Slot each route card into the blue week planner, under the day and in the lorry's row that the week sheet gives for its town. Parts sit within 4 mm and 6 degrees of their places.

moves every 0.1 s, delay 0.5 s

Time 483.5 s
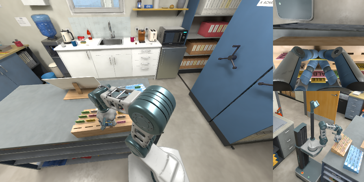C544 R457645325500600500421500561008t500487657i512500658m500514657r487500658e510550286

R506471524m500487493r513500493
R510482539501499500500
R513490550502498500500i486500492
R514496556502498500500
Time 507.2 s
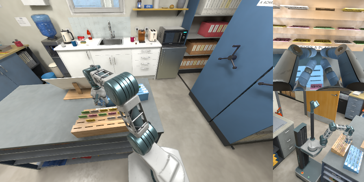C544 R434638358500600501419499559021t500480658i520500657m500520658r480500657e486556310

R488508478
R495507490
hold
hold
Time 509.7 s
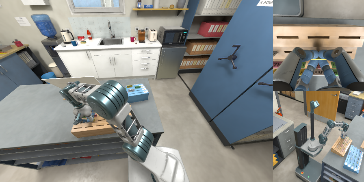C544 R420644332500600500421500561003t500489657i512500657m500511658r489500657e480555299

R531490543500498500500
R532492544500498500500
R532494544500498499500
R531495544500498499500
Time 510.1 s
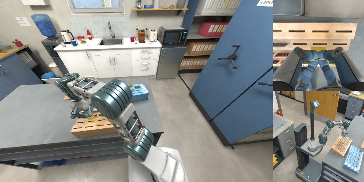C544 R422631336500600500421500561002t500489657i511500657m500510658r489500657e484554300

R532495545500498500500
R532495545500498500500
R532495545500498500500
R531495544500498500500
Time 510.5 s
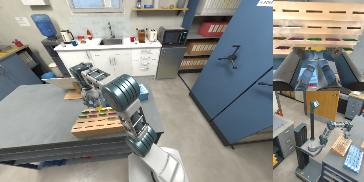C544 R435627354500600500419500559002t500489657i511500657m500510658r489500657e490554308

R531495544501498500500
R532496544501498500500
R531501543
R530508542500499500500
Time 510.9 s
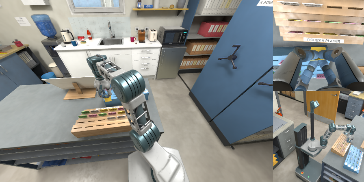C544 R448625373500600500417500556002t500489657i511500657m500510658r489500657e494556318

R524519533
R516526523
R508524512
R503518505
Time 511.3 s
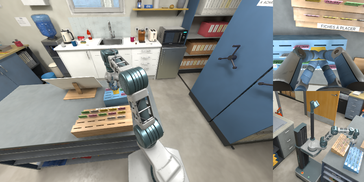C544 R462623391500600500416500554002t500489657i511500657m500510658r489500657e499560331

R501510501
hold
hold
hold
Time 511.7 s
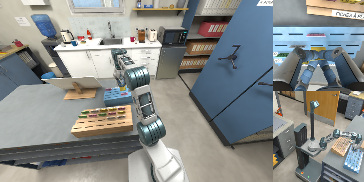C544 R471631404500600500415500553002t500489657i511500657m500510658r489500657e501565339

R499503500500502500500
R499507501500503500500
R499509501500503500500
R500508500
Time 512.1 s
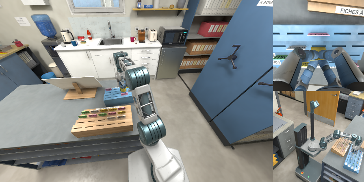C544 R471635404500600500415500553002t500489657i511500657m500510658r489500657e501565339

R501509499
R501511499
R500514500e496501499
R500516500
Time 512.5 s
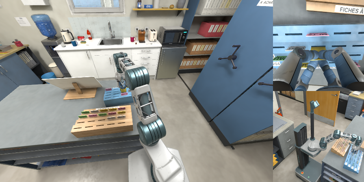C544 R471637405500600500417500556002t500489657i511500657m500510658r489500657e501565339

R500515499
R501514500
R501510500
R500507500
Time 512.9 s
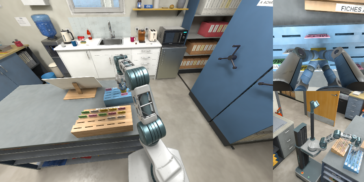C544 R471642404500600500417500556002t500489657i511500657m500510658r489500657e500566339

hold
hold
R500500500
hold
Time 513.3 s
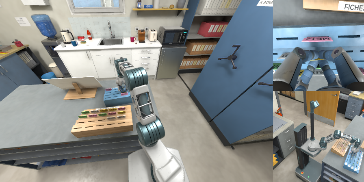C544 R471648404500600500417500556002t500489657i511500657m500510658r489500657e499566340

hold
Rt500504498i493500496m500491495r507500496
R500499500t500499500i499500500m500499500r499500500
R500498500t500498500i502500500m500502500r498500500
R500497500t500496500i504500500m500504500r496500500
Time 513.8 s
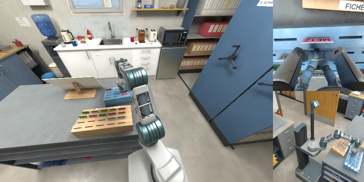C544 R471649404500600500417500556002t500489657i512500657m500510658r489500657e499567340

R500493500t500493500i508500500m500509499r493500500
R500487499t500492500i509500500m500510499r492500500
R499480494t500495500i505500500m500506499r496500500
R497475486t500499500i501500500m500502500
R493478472
R490484459500501500500m500499500
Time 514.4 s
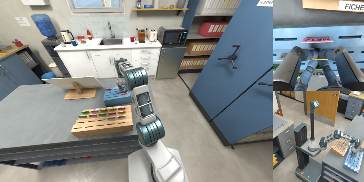C544 R471647404500600500417500556011t500484657i516500657m500515658r484500657e499566340

R488491451500502500500
R489496449
R489500448499502499500
R488501448
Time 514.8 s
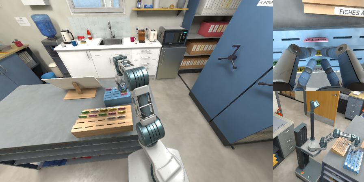C544 R469638398500600500417500556022t500480657i520500657m500521657r480500657e500562334

R488501448499501500500
R488501448499502500500
R488502448
R488503449499501500500e503496465
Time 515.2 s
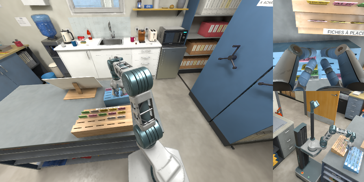C544 R465636377500600501419499558021t500480657i520500657m500520657r480500657e501554317

R489505452499501500500
R491506458
R494508472
R497509485
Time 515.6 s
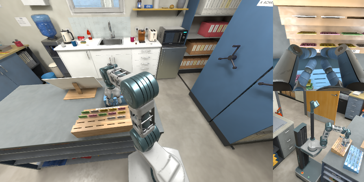C544 R459637356500600501420500560021t500480657i520500657m500520657r480500657e503551301

R499506494
hold
R500500500
R500500500
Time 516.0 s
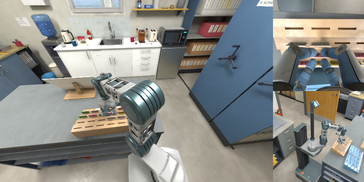C544 R456639339500600500421500561021t500480657i520500657m500520657r480500657e504550291

hold
R500503500
R500508500
R500512500
R500514500
R500513500t500504500i496500500m500495500r504500500
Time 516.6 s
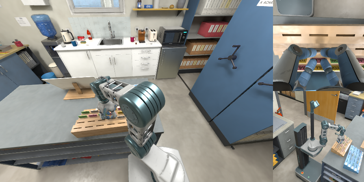C544 R455641337500600500421500561021t500480657i520500657m500520657r480500657e504550290

R501509500
R501505500t500504500i496500500r504500500
R500503500t500504500i496500500m500495500r504500500
Rt500504500i496500500m500495500r504500500
